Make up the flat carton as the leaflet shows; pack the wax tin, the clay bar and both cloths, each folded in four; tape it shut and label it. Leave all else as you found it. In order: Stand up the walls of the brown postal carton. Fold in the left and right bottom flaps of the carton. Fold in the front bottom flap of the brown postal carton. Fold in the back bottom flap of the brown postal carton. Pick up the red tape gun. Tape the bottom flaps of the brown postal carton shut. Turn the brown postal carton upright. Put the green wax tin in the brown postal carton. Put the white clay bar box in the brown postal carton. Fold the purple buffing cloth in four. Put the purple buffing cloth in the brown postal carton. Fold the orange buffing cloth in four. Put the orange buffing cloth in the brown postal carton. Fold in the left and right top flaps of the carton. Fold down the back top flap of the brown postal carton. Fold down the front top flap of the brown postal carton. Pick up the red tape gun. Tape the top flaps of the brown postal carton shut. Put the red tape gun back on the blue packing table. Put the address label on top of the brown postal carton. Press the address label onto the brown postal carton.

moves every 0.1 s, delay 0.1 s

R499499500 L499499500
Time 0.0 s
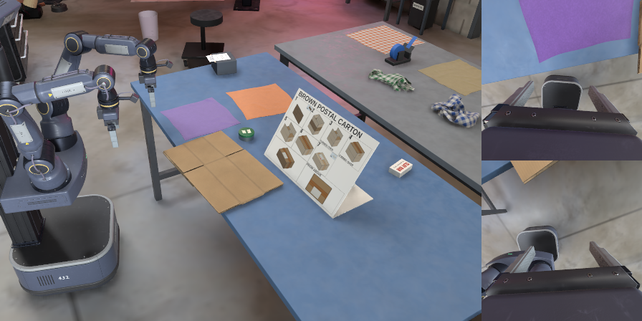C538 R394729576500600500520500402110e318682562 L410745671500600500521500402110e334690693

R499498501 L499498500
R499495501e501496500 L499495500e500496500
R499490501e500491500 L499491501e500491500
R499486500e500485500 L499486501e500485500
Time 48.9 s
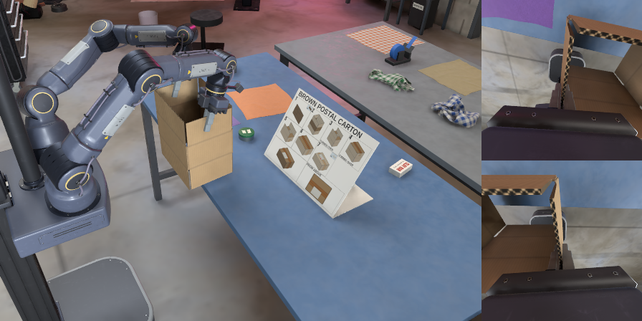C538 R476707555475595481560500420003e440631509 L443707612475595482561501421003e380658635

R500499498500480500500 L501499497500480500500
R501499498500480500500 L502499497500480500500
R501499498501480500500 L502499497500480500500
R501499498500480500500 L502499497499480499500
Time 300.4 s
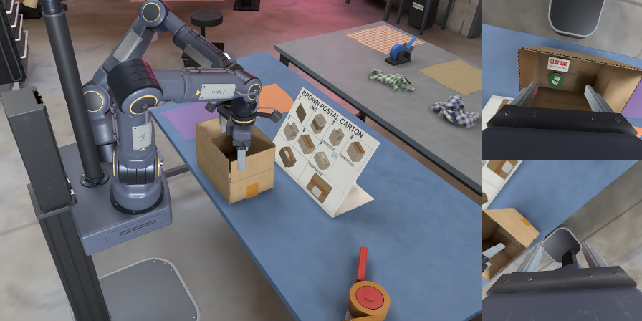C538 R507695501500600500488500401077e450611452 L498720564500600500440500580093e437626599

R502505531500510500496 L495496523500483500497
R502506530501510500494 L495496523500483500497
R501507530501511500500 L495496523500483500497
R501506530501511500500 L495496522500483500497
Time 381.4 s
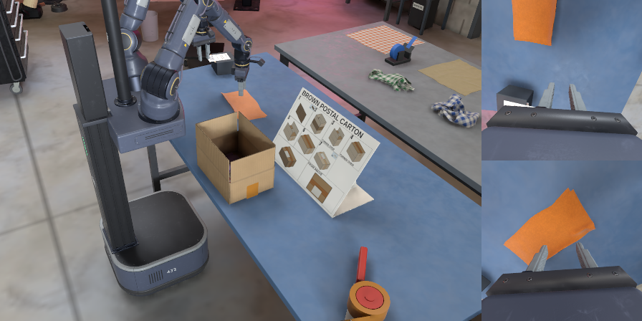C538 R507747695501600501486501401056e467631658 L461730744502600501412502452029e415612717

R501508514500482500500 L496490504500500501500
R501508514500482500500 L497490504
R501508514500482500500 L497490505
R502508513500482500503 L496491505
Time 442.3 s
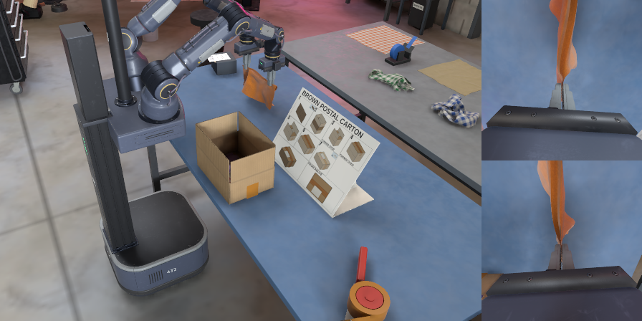C538 R538737692500600500584500555002e498642634 L512736732500600501416501445003e449635709

hold
hold
hold
hold
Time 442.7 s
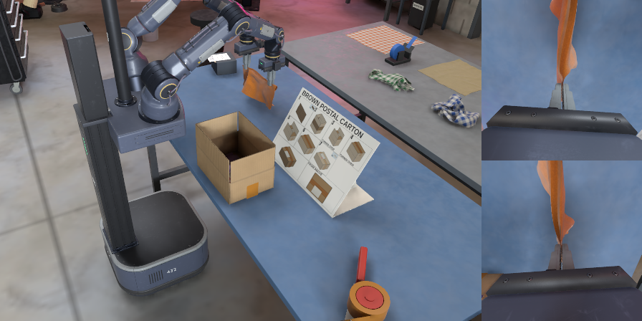C538 R538737692500600500584500555002e498642634 L512736732500600501416501445003e449635709

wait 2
R497500498 L497500499
R495500497 L494500497
R490499495 L490499495e497495495
R486498493 L487498493e495493494
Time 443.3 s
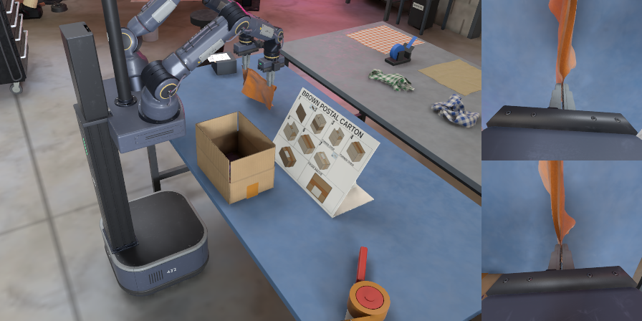C538 R537737691500600500584500555002e498641633 L511737731500600501416501445003e449634709

R482498491 L483499491e493490495
R478499489 L479499490e490488496
R475499487500501500500 L475499488500501500500e488486495
R471499485 L471499486e486485494
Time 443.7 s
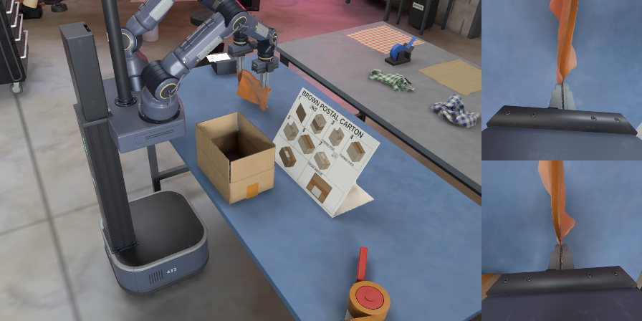C538 R530737687500600501584500555002e496636630 L503737728500600501416501445003e446630706

R468498483 L469498484e484484493
R466498482 L467498483500501500500e483484493
R464498481499501501500 L465498482e482484493
R464498482 L465499483e482485494
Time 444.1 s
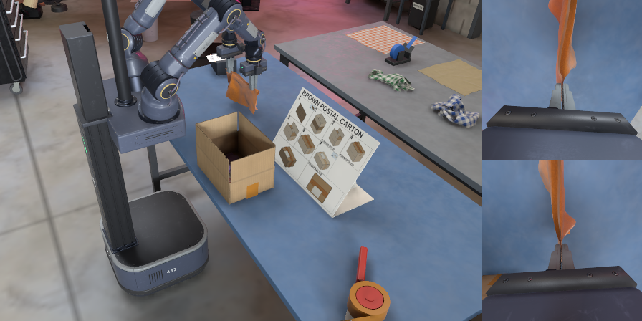C538 R517736680500600501584499554002e491629625 L491736721501600501415501447003e439623703

R463499481500501500500 L464499482e482486494
R463499480500501500500 L464499482500501500500e482486493
R464499481 L465498482e482487493
R466499482 L466499483500501501500e482489494
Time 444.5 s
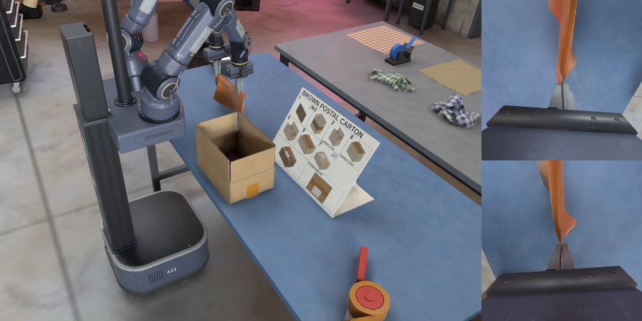C538 R502736672500600500585500553002e484622621 L476736714501600501415501448003e430616701

R467499483500501500500 L468499484e483491494
R470498484 L470499485e484491495
R473499486 L474499486500501500500e486492495
R476499487 L477499488e488494496
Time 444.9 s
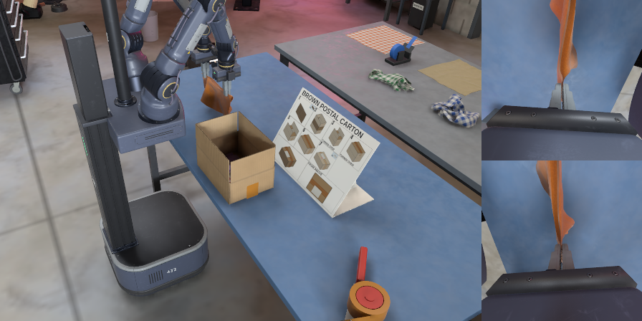C538 R489736666500600500586499552002e478617618 L464736708500600501414501448003e423611698

R480499490 L481499491e490495496
R484499492 L484499493
R489500494 L489500494
R493499496500501500500 L493500496
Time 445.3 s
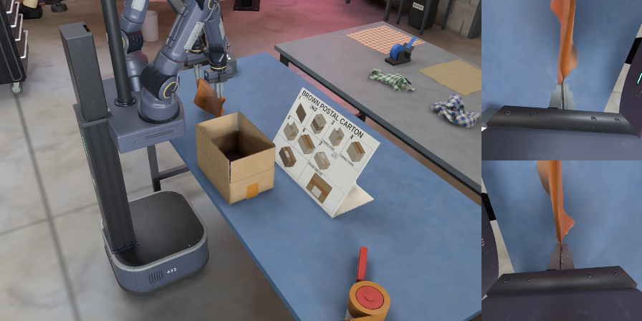C538 R482736662500600500586500552002e475614616 L457736704500600501414501449003e418609696

R496499498 L496499498
hold
hold
hold
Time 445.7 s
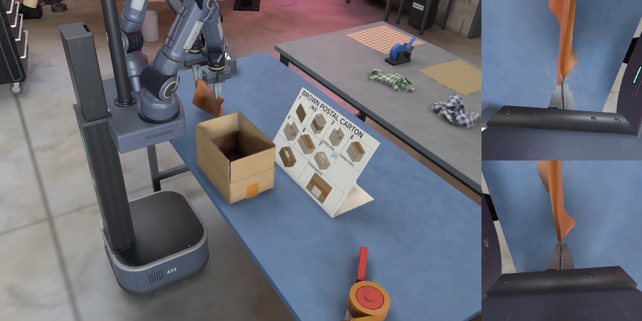C538 R481735661500600500586500551002e474613616 L455736703500600501414501449003e417609696

hold
L499500500
hold
L500500500
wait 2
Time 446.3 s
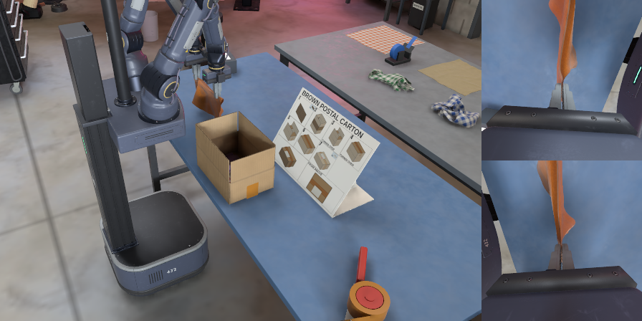C538 R481736661500600500586500551002e474613616 L456736703500600501414501449003e417609696

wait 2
R501504501499500501500 L500504501499500501500
R503509502 L502509502
R504512502499500502500 L504512503499500502500
R504510502499500502500 L504510502499500502500
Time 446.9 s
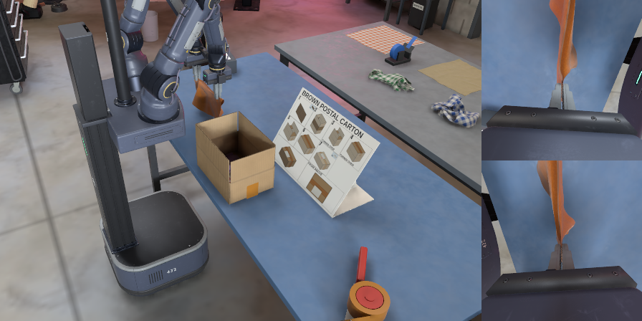C538 R481737662499600499586501551002e475615618 L456738704499600500414499449003e420610697

R505508503498500503500 L505508503498500503500
R507506505498500504500 L507506505497500503500
R508505505498500504500 L508505506497500504500
R509505505498500504500 L509505506498500504500
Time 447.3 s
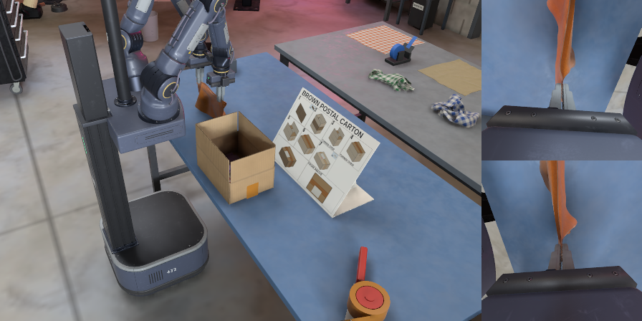C538 R484741663495600497586506551002e480618621 L459741705495600497414494449003e426613700

R508505505497500504500 L509505505498500504500
R509505506497500504500 L509505505498500504500
R510506507497500504500 L510506507497500504500
R511507507498500504500 L511506507497500504500
